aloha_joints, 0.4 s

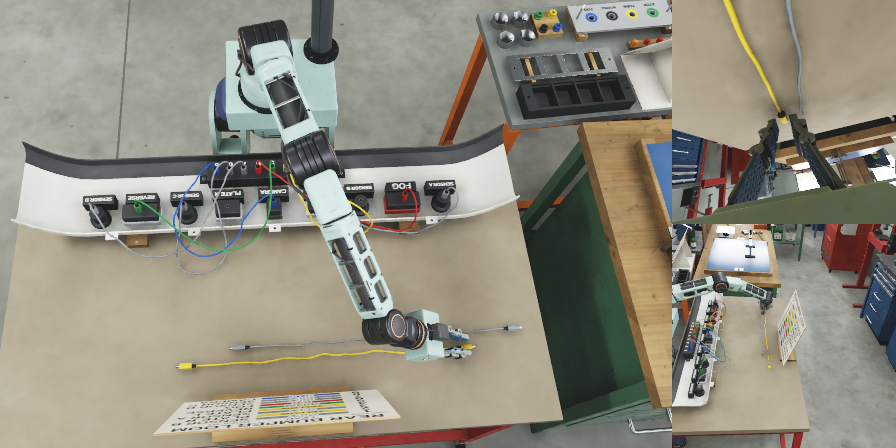R joints -12 71 14 52 39 51 82, 662 406 23, 0 71 -71, -100 0 0, 22. Torso joints 387. Base. Camera 963 35 1397, -41 7 -91, 7 100 5
[-0.213, 1.241, 0.247, 0.902, 0.684, 0.896, 1.430, 0.16, 0.387, 0.000, 0.000, 0.000]

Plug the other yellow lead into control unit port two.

[-0.221, 1.265, 0.248, 0.883, 0.685, 0.889, 1.428, 0.15, 0.387, 0.000, 0.000, 0.000]
